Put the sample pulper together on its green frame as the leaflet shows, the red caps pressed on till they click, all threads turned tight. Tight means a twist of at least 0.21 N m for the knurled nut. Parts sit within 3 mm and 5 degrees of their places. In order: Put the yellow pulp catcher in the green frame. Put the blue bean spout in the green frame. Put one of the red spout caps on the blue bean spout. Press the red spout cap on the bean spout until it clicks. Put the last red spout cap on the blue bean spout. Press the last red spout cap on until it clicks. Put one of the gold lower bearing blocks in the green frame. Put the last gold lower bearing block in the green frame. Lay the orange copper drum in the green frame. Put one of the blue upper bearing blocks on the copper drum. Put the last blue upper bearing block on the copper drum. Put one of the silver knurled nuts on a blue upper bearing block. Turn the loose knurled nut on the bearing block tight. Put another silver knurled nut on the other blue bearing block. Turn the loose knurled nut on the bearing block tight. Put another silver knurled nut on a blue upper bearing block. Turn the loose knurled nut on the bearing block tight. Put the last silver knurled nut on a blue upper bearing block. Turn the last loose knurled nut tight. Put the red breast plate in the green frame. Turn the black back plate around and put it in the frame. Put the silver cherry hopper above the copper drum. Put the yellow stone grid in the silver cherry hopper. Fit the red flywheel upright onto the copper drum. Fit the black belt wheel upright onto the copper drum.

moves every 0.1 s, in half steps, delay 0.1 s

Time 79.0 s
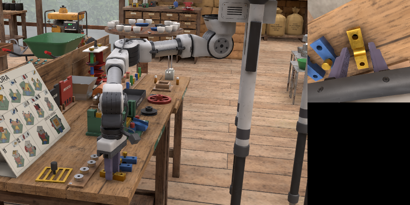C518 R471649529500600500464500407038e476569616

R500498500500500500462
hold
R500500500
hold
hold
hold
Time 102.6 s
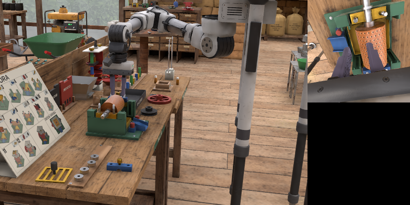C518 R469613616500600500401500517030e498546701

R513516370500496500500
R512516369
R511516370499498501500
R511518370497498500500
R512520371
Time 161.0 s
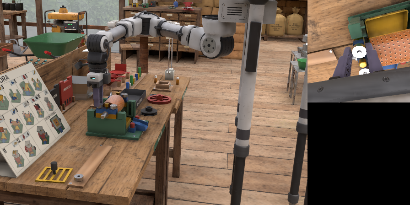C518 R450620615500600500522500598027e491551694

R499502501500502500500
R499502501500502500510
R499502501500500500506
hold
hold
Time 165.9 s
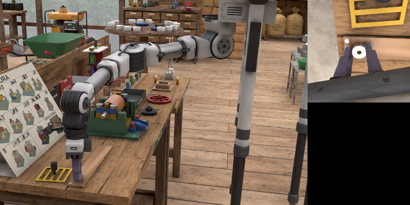C518 R446644520500600500493500600025e482569601

R501420521500498500500
R502404542500496500500
R505406568500494500500
R508420589501492499500e471458603
R510436602501490499500e477464611
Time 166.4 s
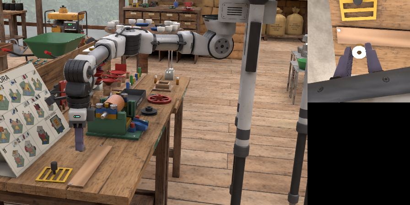C518 R447621534500600500489500599025e475556619

R509450610501490499500e485466617
R509460616501490499500e494472620
R511468620501488499500
R509476622501488499500
R509480622500490497500
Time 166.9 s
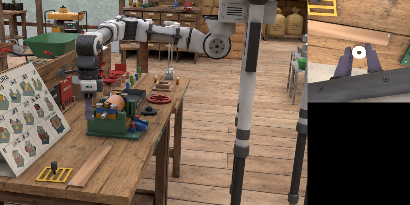C518 R450610568499600500478500598025e474549651

R511484623500490497500
R511488623501488499500
R511490623501488499500
R511492623500488500500
R509492622500488500500
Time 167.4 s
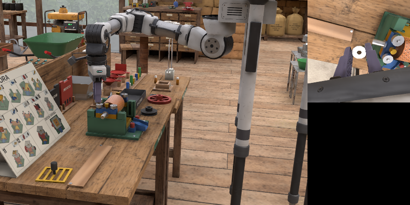C518 R453607598500600500469500595025e485546682

R509494622501490499500e561506597
R511496623501490499500
R511498623501488499500
R509500622501488499500
R509504619500490500500
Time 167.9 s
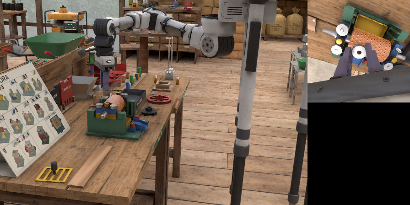C518 R456607635501600500458500591025e504548707

R508512612500490500500
R508520595501492499500
R506526561501494499500
R502528528
R500518508
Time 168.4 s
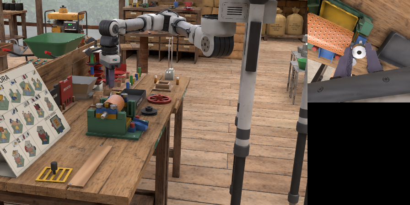C518 R458612652501600500453501588025e518552718

hold
R500500500
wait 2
R501506499500500503500
R504512499
R503516500
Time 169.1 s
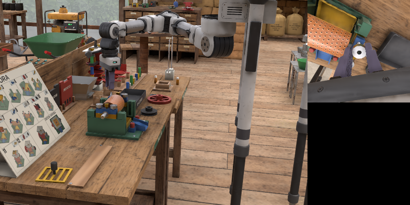C518 R458614652500600500453500588025e519552719

R500518500
R500522500
R500524500500508500500
R499516501500546500500e503510503
R499504504500588500500e501506501
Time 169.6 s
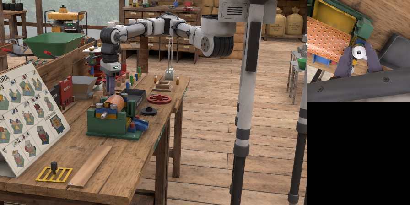C518 R458619652500600500459500591026e518555719

R500502506500608500500
R500502506500612500500
R501502504500612500500
R501502504500612500500
R503498506500612500500
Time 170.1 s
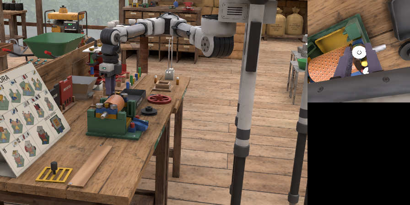C518 R458619653500600501563500577025e519553719

R504496504500604500500
R503496503500564500500
R501496501500524500500
hold
hold
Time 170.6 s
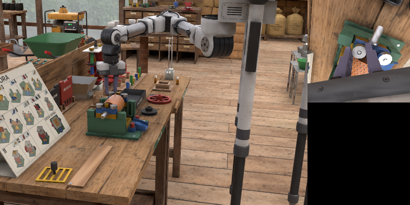C518 R459619654500600501593500537025e519551719

R500496503500498500510
R500496503500498500508
hold
hold
R500498500500494500500
R499496499500468500500e500506500
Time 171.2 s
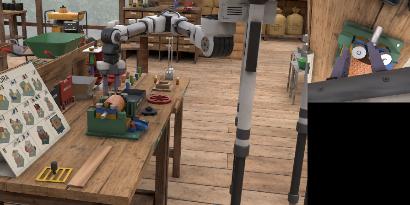C518 R459618654500600501592500539033e520551719

R499492499500442503500
R496492501497434523500
R496492504492436547500
R497496506489438558500
R496498504488440559500
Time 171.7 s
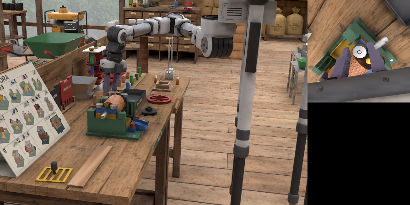C518 R458617655473596491553523581033e534557726

R493504501488440559500
R493506501489444555500
R489512508494464534500
R484518515
R490514521499498501500
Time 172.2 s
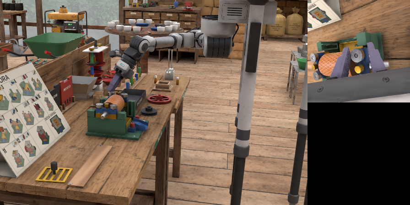C518 R455619656448579468507541591034e557573730

R501512527
R514512526
R524512516
R527512499
R523512483
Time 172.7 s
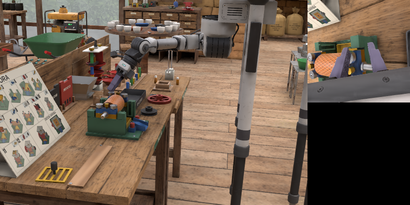C518 R458619660446577466506543590035e564574730

R510512473
R496512470
R482512478
R472512491
R472512508
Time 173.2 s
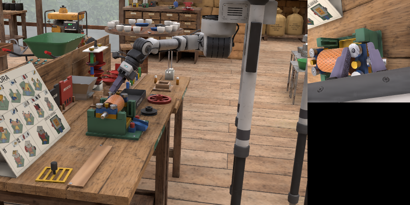C518 R458619655447578466506543590034e558575730

R477512522
R492510530
R508510531
R522512520
R528512506
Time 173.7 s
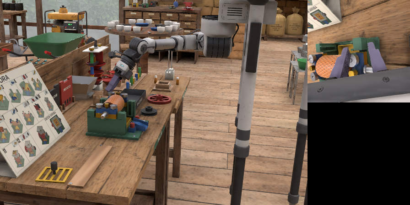C518 R456619660447578466506543590035e562574730

R526512489
R519512476
R503512472
R488512473
R475510485
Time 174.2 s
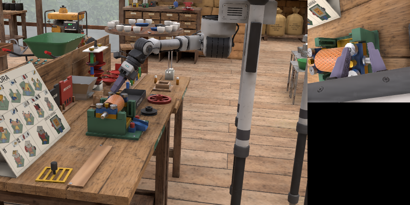C518 R459619656447578467506543590034e561575730

R470510501
R477510517
R487510527
R501510530
R515510527
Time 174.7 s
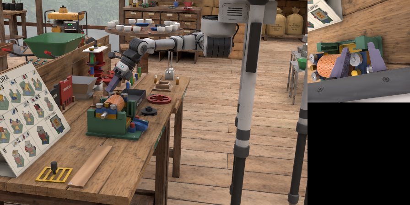C518 R455619658447578466505543590035e559575730

R525512515
R528512498
R523512483
R512512475
R495512472
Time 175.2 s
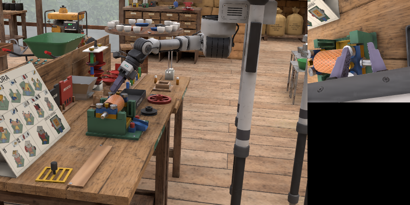C518 R460619658446578467506543590034e564575730

R481512477
R472512494
R472512508
R480512522
R492510530
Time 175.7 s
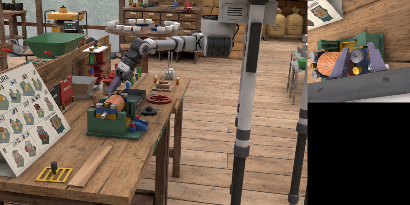C518 R455619656447578466505543590035e558575730

R508510528
R521512522
R528512506
R527510491
R516510476
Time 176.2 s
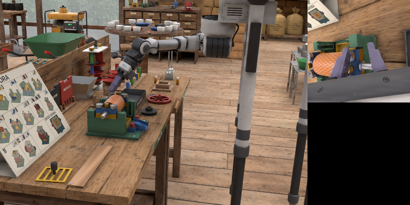C518 R459620659446578467506543590034e564575730

R502510470
R489512472
R479510481
R482502493
R487492498504502496500
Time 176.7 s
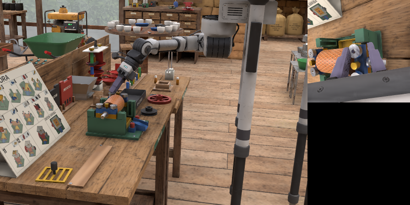C518 R458619655447578467506542590033e559575730

R496488499515502478500
R504490496525500459500
R504494493531500451500
R503498494532500450500
R503502494532500450500
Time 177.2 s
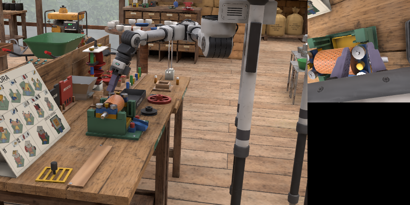C518 R457617654474595484516521596033e533556726

R504506496529500452500
R503510497517496472500
R501512499507494490483
R501508501501496499500
hold
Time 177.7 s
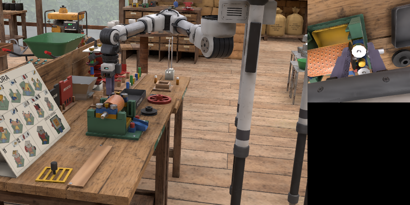C518 R458619653501600501516499599033e519549718

hold
hold
hold
R500502503500506500500
R500502503500538500500
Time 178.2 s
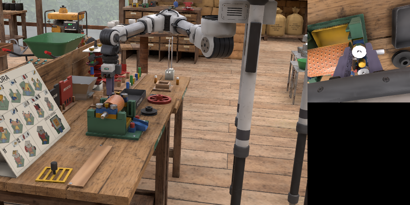C518 R458619653501600500517500599027e519550718

R501500504500572500500
R501500504500588500500
R501500504501584501500
R501500504500554500500
R501500501500522500500
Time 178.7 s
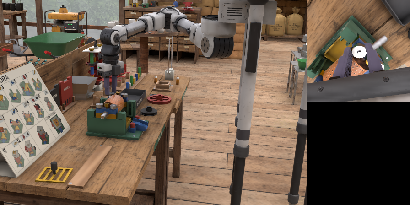C518 R458619654500600500573500568027e519547718

hold
hold
R501500501500540500500
R503500503500572500500
R503500503500554500500
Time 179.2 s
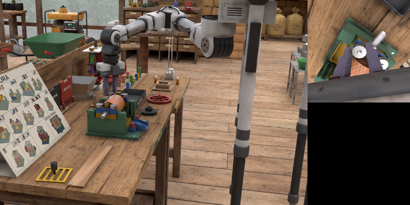C518 R458619654500600500589500545027e520545718

hold
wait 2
R500500500500500500510
R500500500500500500507
hold
hold
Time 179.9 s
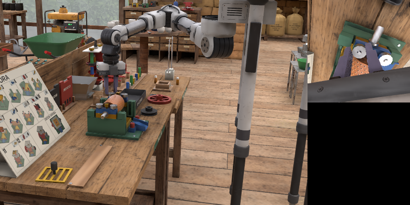C518 R459619654500600500593500537034e520545718

hold
hold
R499488501500498500500
R496464504500494500500
R483448514500476500493
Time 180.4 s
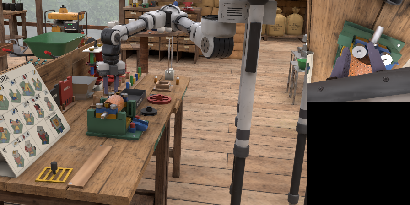C518 R458618654500600500592500538033e520543718

R461450529500450500500
R446460542501430499500e490510498
R438474548501420499500
R435484551500416500500
R434488550500416500500
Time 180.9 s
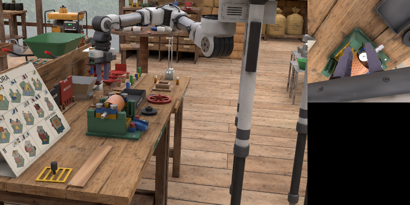C518 R444606666501600500551500586026e517545717

R434490550501416501500
R434490550501414501500
R434490550501414501500
R434490550501414501500
R435492551501414501500
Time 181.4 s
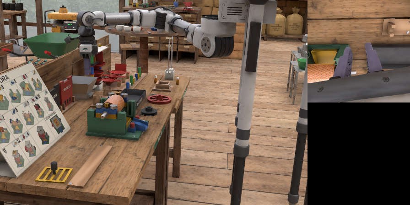C518 R426603679500600500474500597026e509549712

R435494551500414500500
R434498550501416501500
R434500550501416501500
R437504550501418501500
R440512547501422501500
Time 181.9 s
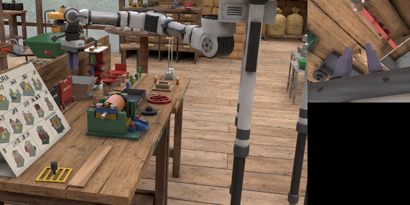C518 R409603693501600500413501550026e497551702

R451522536501438501500
R470530521501462501500
R486526511501480501500
R496514504
hold
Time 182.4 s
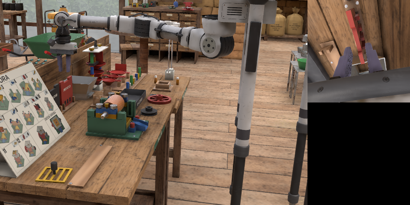C518 R401609698501600500402501519026e491555695

hold
R504522499
R507546496
R506564497
R503566497
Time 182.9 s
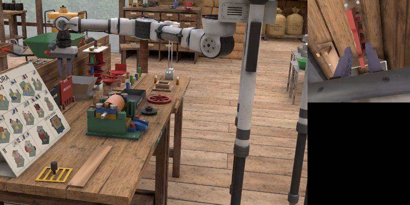C518 R402617698500600500402500519026e492559697

R501554499
R500536500
R500516500
hold
hold
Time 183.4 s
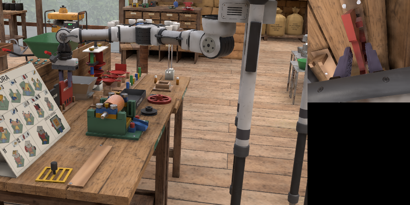C518 R403626698500600500402500519026e492563697

R500500500500500500474
hold
hold
hold
hold
hold
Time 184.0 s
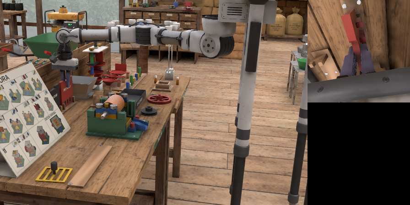C518 R403626698500600500402500519010e492563697

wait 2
R500476500
R500446500
R500408500
R501378499
R504368496
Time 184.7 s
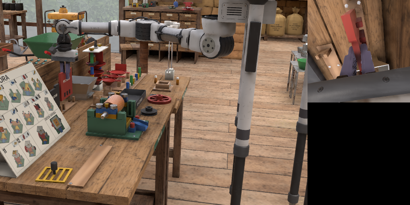C518 R403605698500600500402500519010e492555697

R507370493
R513378487
R520386481
R533420471
R545454460
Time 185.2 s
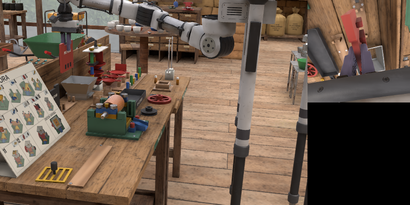C518 R407579693500600500402500519010e495540696

R563482442
R580492425
R590496418
R593496415e546500539
R593498412e538500530
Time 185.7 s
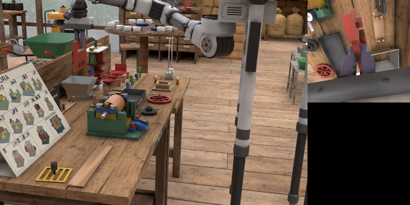C518 R431577671500600501402500519010e509537709

R593498412e534494523
R592498414e527490516
R592498414e521488510
R592498414e515486505
R593498412499500499500e510482499
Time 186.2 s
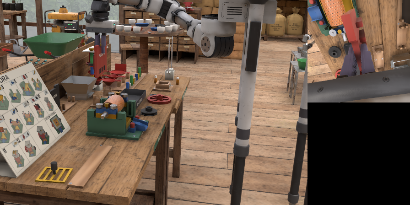C518 R456577648500600501402500519010e516534713

R592496414
R588500418
R572524433
R555550450
R532576469
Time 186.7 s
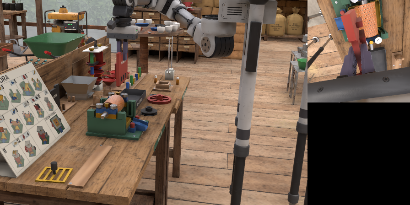C518 R474583632500600501402500519010e515532711

R514590486
R504576496
R501548499
R500520500
hold
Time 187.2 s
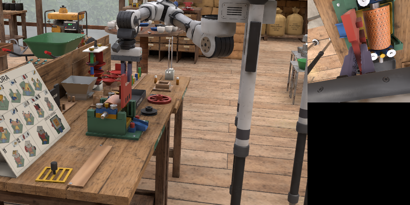C518 R476600630500600500402500519010e512539712

hold
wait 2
R500500500
R499506501
R499510501
R501514501
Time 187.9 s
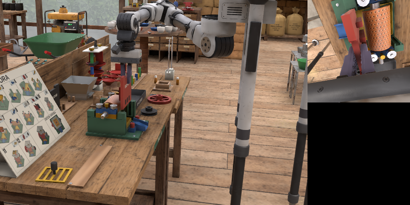C518 R476602630500600500402500519010e512539712

R501526501
R500540500
R500546500
R500546500500500500500
R500536500
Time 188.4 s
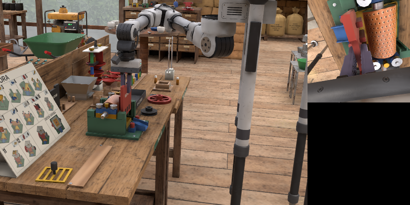C518 R476615630501600500402501519010e511545712

R501524501
R501510501
hold
hold
R500502500500500500510
hold
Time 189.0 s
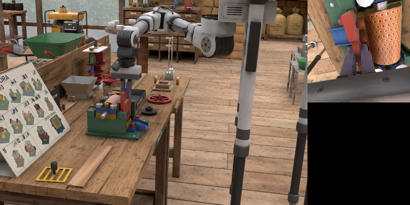C518 R476617630500600500402500519010e510546712

hold
hold
R500488500
R500464500
R494446503500508500500
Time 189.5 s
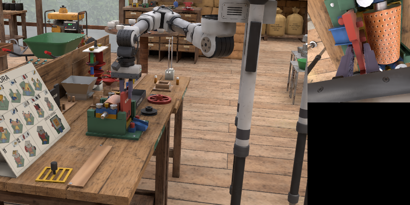C518 R476612630500600500402500520020e511545712

R481438507500520500500
R464444512500538500506
R446462522500560500500
R433478526499574499500
R429488527499578499500
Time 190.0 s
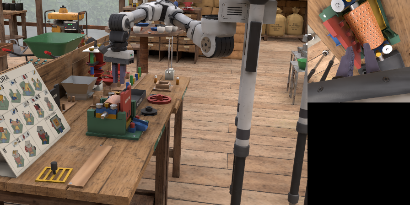C518 R462601635501600500424501565026e512537711

R429494527500578500500
R429496527501580501500
R427498528501580501500
R427498528500578500500
R429498527500578500500
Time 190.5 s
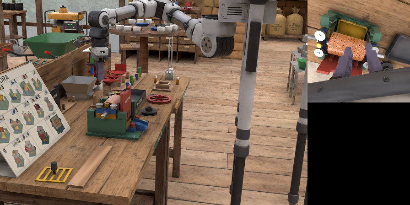C518 R445601642501600500481500598026e507534706

R429498527501580501500e476500478
R429498527501580501500
R429500527500578500500
R429500527499578501500
R429502527500580503500
